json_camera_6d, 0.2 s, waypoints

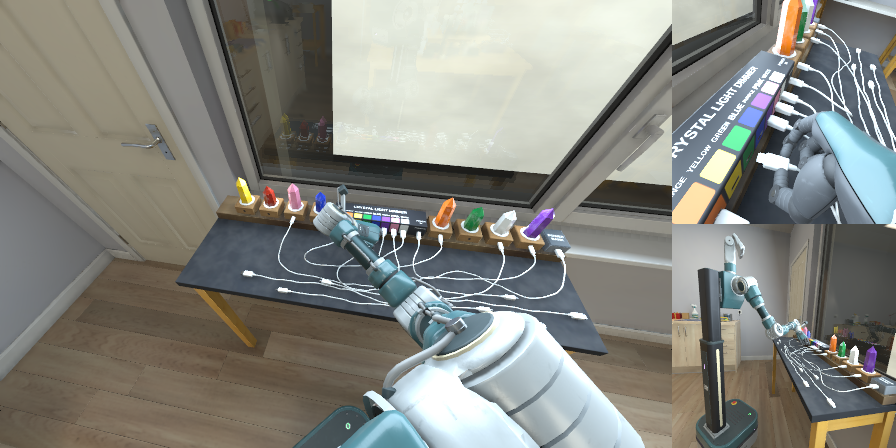R 104 43 829, 7 29 95, 99 12 -11, 5, tips 18 33 107, 21 59 109, 7 45 63, -10 43 56, -22 42 51. Base. Head -35 48. Camera 695, 0 -67 -75
{"arm": {"position": [0.104, 0.043, 0.829], "rotation": [0.149, -0.949, 0.277, 0.986, 0.122, -0.113], "gripper": 0.005, "thumb": [0.018, 0.033, 0.107], "index": [0.021, 0.059, 0.109], "middle": [0.007, 0.045, 0.063], "ring": [-0.010, 0.043, 0.056], "little": [-0.022, 0.042, 0.051]}, "base": [0.000, 0.000, 0.000], "head": [-0.608, 0.839]}

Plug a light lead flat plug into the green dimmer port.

{"arm": {"position": [0.101, 0.039, 0.832], "rotation": [0.219, -0.933, 0.287, 0.971, 0.180, -0.157], "gripper": 0.000, "thumb": [0.019, 0.045, 0.101], "index": [0.021, 0.047, 0.102], "middle": [0.007, 0.045, 0.063], "ring": [-0.010, 0.043, 0.056], "little": [-0.022, 0.042, 0.051]}, "base": [0.000, 0.000, 0.000], "head": [-0.608, 0.838]}
